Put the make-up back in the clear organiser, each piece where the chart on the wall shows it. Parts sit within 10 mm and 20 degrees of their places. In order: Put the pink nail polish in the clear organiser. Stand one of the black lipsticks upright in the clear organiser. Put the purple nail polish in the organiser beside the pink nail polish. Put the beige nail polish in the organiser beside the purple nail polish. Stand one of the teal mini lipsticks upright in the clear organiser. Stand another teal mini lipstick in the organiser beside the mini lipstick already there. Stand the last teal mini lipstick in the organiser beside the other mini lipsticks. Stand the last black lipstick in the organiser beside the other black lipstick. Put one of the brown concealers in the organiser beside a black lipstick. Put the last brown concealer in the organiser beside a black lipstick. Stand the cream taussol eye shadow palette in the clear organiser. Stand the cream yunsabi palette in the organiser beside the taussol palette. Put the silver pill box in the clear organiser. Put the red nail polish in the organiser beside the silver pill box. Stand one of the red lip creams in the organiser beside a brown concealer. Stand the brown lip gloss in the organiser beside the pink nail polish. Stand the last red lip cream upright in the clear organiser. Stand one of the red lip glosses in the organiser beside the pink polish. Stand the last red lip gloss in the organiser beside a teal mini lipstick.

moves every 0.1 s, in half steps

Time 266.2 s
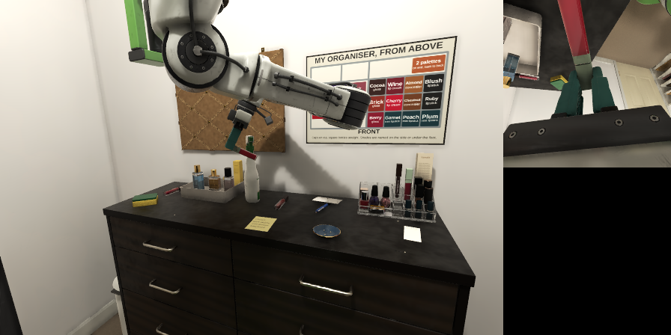C513 R478534468454589496510500400018e557504410

R613482482500548526500
R614486485502548525500
R616488485504548524500
R617492488506550524500
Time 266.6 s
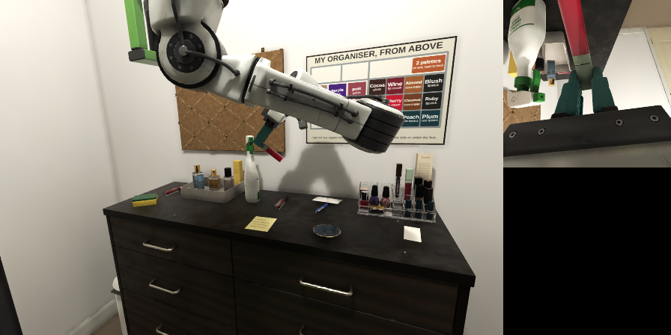C513 R506530464439577519470500405018e560514381

R617494488509552523500
R620496487512550523500e466550404
R621498489513550521500e458552419
R621502489516552521500
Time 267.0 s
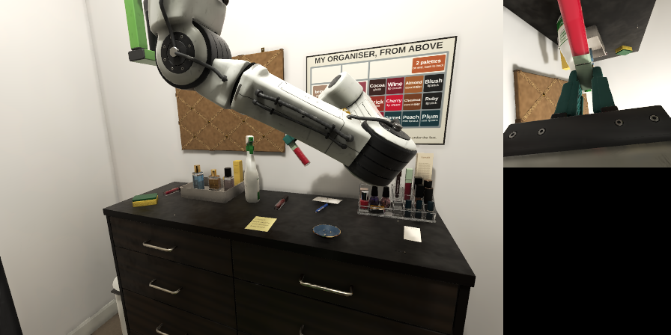C513 R531530462440563549437500423018e553524360

R624504489519552518500
R625508487520552517500
R625510487521552515500
R625512487524552512500
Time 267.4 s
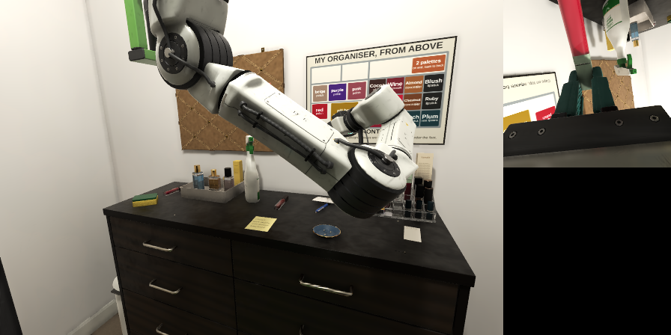C513 R558532459457546578412500452018e543534349

R628512487525552510500
R628516487525552508500
R629520485526554506500
R629524482526554503500
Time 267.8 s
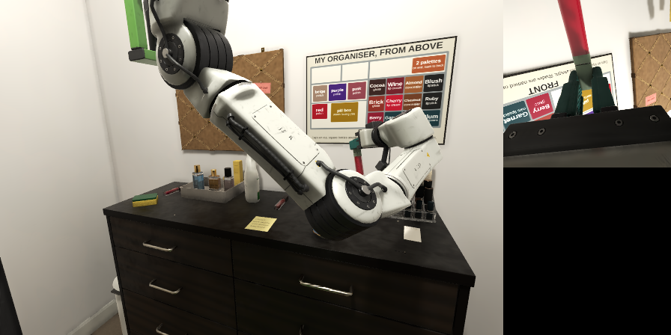C513 R586535456489528596401500489018e534543348

R627526481526552500500
R627528481528552497500
R623534483527552496500
R611538483524548494500
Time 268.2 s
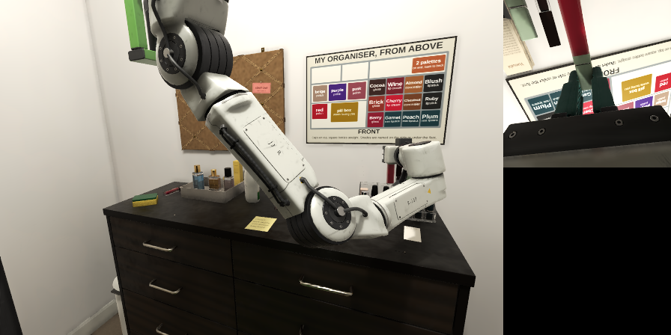C513 R610541452521511597402499521018e527551355

R592540483519540493500
R563540490512528495500
R537534497507518498500
R516518500
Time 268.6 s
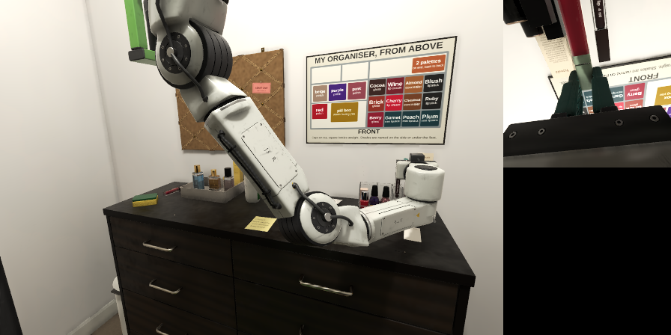C513 R625550449543500590410499543018e524555363

R503504503501502498500
hold
R499498502
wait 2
R500508500
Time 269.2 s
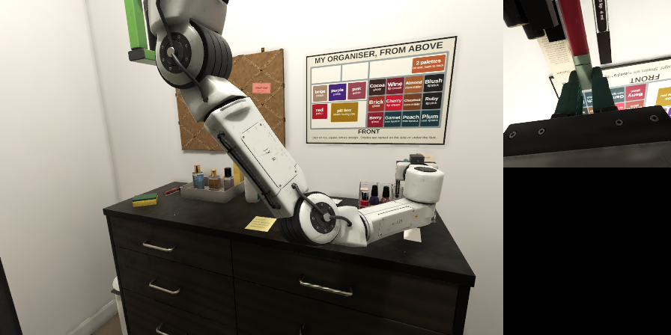C513 R625551449543500590410500543018e524556364

R500520500
R499530502
R499534502
R500536500
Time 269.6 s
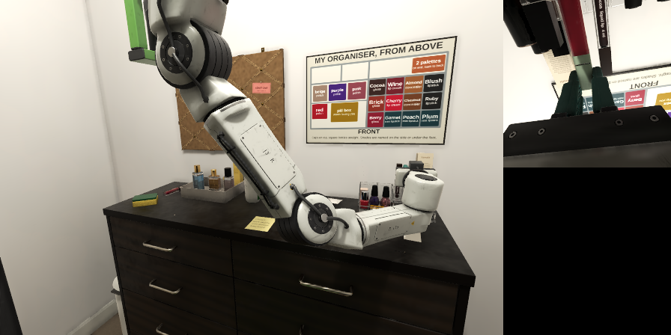C513 R625556449543500590410500543018e523557366

R500532500
R500522500
R500512500
R500506500
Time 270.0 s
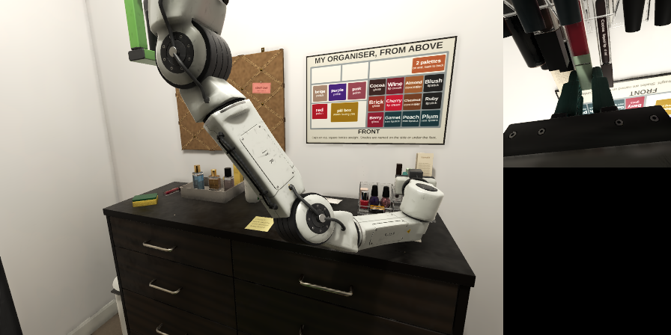C513 R625561449543500590410500543018e522557368

R500506500500500500518
hold
hold
hold
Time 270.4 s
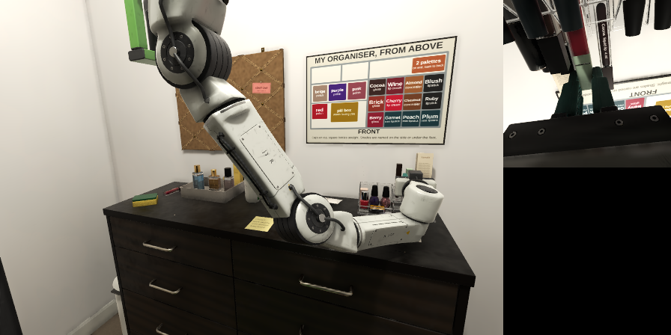C513 R625562449543500590410500543018e522557368

hold
hold
hold
hold
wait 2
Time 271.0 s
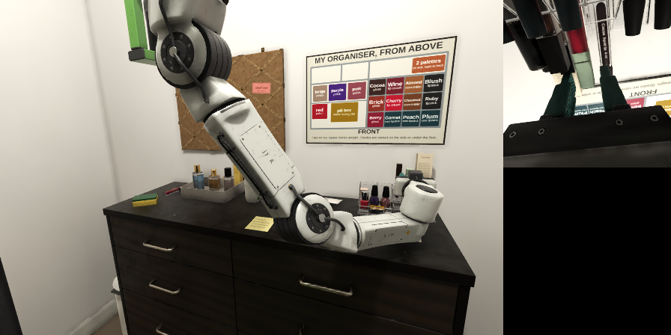C513 R625562449543500590410500543036e522557368

R493482484
R483462468
R475452458499498502500
R467452465496490502493
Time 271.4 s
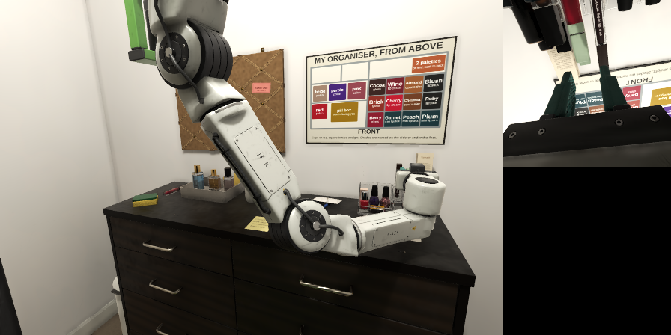C513 R622556444543500590410500543036e519558363

R448456481487470503500
R426464498476450504500
R409476516466434503500
R400486526460424501500
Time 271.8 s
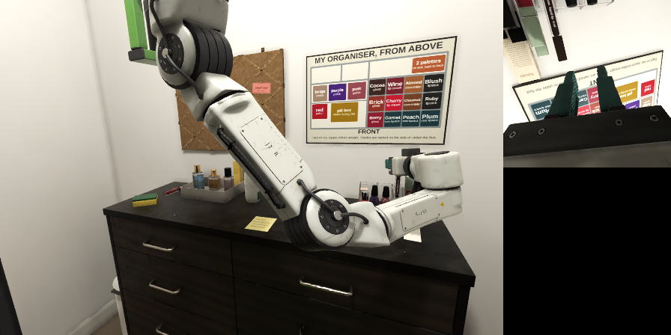C513 R605548443506519598400502505029e526551352

R399494533460420495500
R401498535462420489500
R405500536463420482500
R411502535465420479500
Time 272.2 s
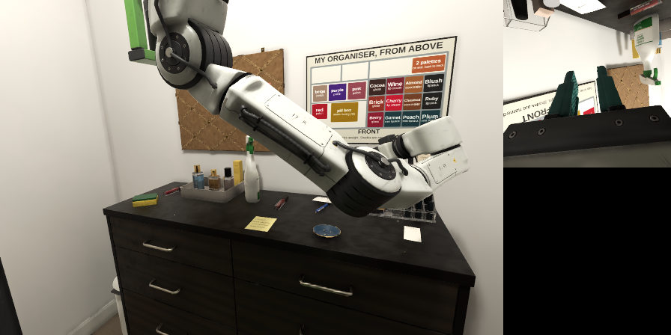C513 R587548450462543582410505456029e544535353

R415506536469422474500
R418510536473424470500
R422510534478424466500
R425512537484424463500
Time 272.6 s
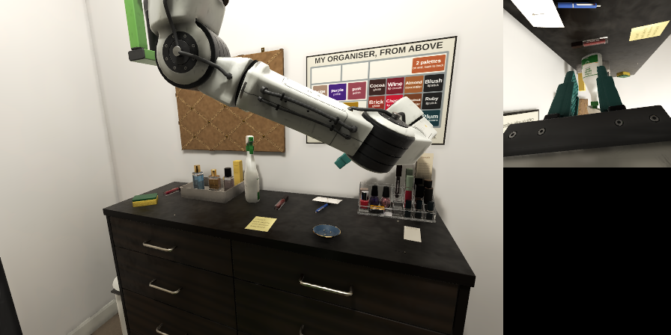C513 R568550458438570536456507410029e556520367

R428514539489424463500
R431516542495424462500
R435518544501426462500e511466577
R436520546506426461500e504476571
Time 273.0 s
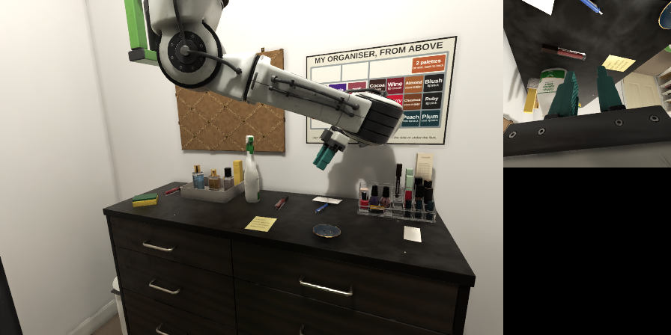C513 R553554467451587502513510401029e561510384

R438524550513426462500
R438526553518428466500
R436532556521428468500
R436536559527428470500
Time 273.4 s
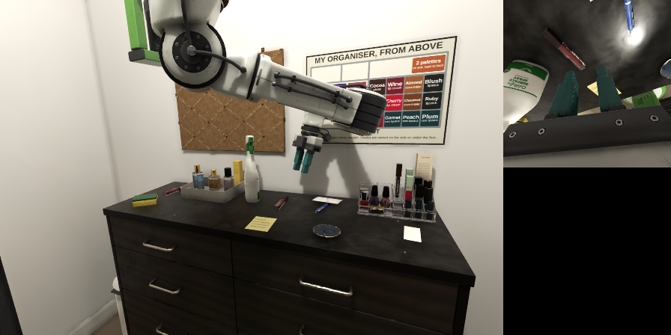C513 R539561478477597495565512425029e560507398

R439546558529434477500
R445552553527444483500
R459552536519462490500
R476544519511480496500
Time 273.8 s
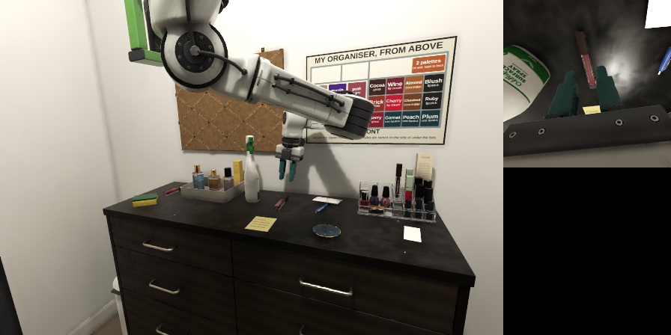C513 R529572488487599505588513455029e557510405

R491526508506492499500
hold
R500500500500500500500
hold
hold
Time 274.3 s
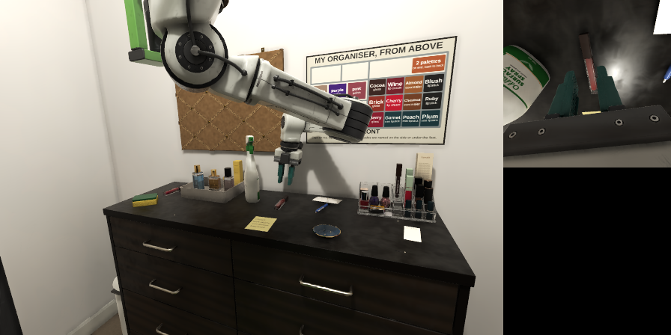C513 R528574489487599506589514457029e556512405

R496524499
R493552499
R492570501
R493570502500500500493
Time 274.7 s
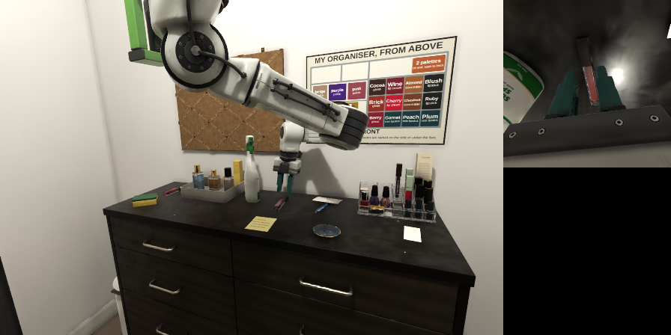C513 R527585489487599506589514457029e554516405

R493558502
R496540502500500500493
R497522500
R498506499500500500493
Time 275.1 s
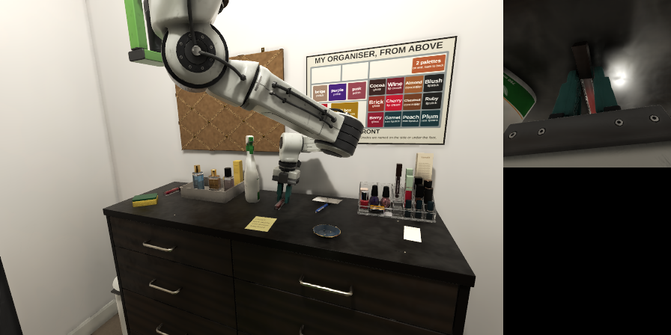C513 R526593489487599506589514457022e552520406

R500500500e497506497
R500498500500500500493
hold
hold
hold
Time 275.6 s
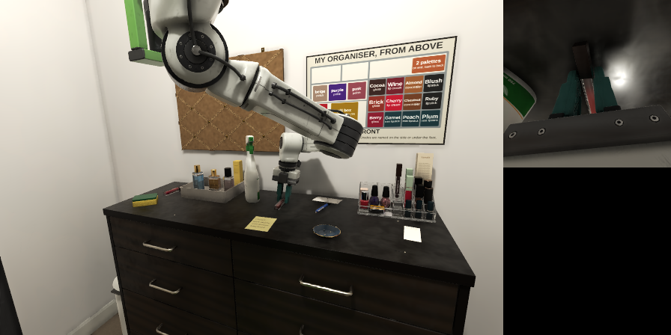C513 R526593489487599506589514457022e551521406

hold
hold
R500500500500500500493
hold
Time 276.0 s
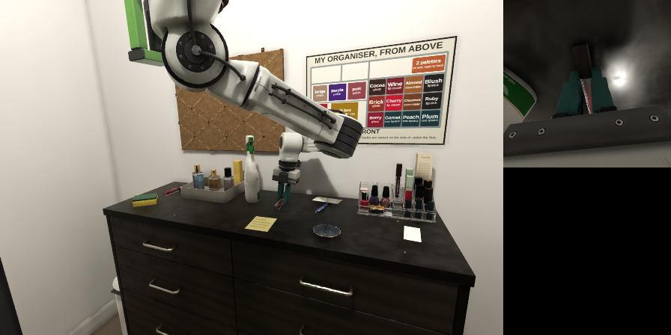C513 R526592489487599506589514457016e551521406

R500500500500500500493
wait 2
R503476497503500497500
R509448492509502495500
R531428484530506483500
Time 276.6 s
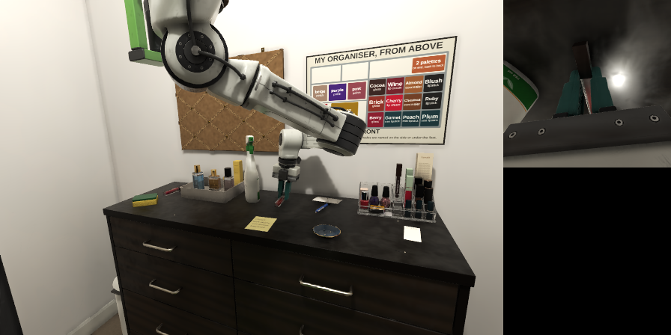C513 R527587488489599509589514457016e553519404

R559420476551508470500
R584422468563508461500e524494349
R597426464567508460500
R603432463565506463500
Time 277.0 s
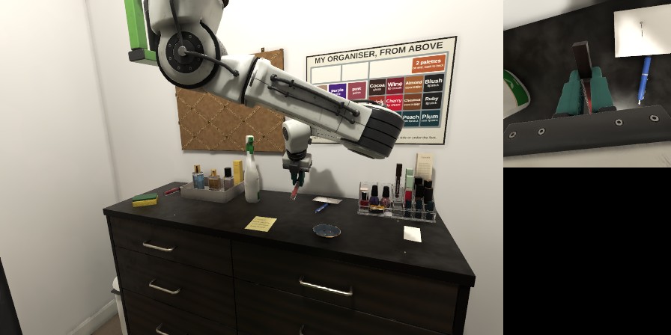C513 R544571482515586549590509457016e558517374

R606434460559504463500
R608440457554504467500
R610444456551504470500e448520384
R610448456549502473500e447520404
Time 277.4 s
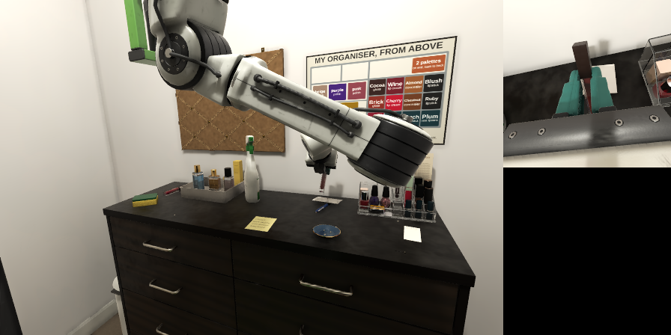C513 R563560475532558575590505457016e550521345

R608452454546502473500e444532427
R608456452542502475500e455522447
R611460451538502477500e484492466
R611466451532502480500
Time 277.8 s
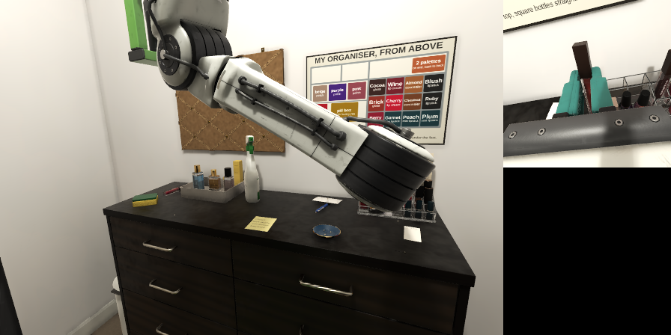C513 R590549464542521588590502457016e542523333

R605474452530500483500
R586484459523500488500
R568494468514500493500
R549506478507500495500
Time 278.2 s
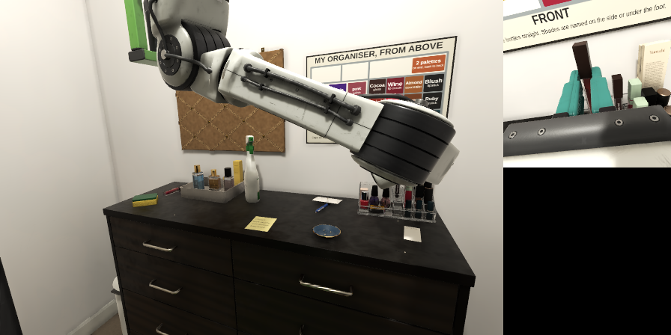C513 R607546456543503590590501457016e547515333

R539512481
R530522486
R526528488e516488518
R516532493
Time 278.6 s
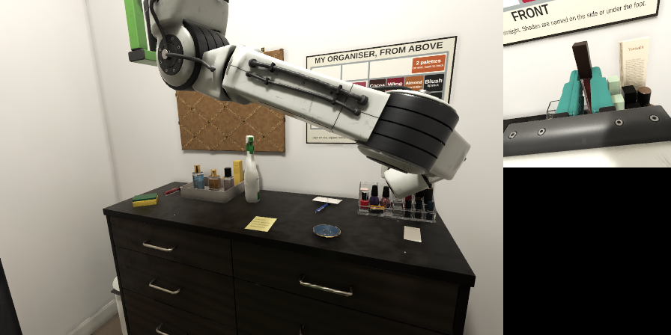C513 R616550452543500590590500457016e550512336

R511530496
R504520498
R500508500
hold
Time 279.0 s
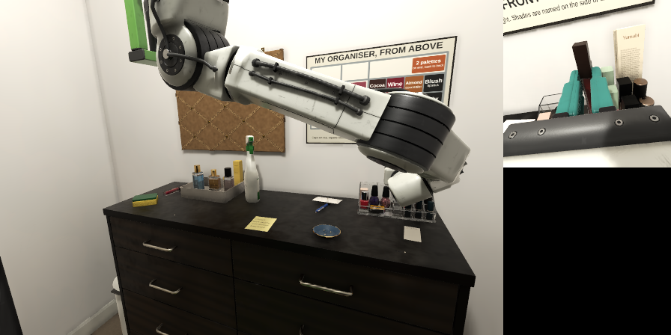C513 R617555451543501590590500457016e551513338

hold
hold
R500510500
R499522502
R499534502
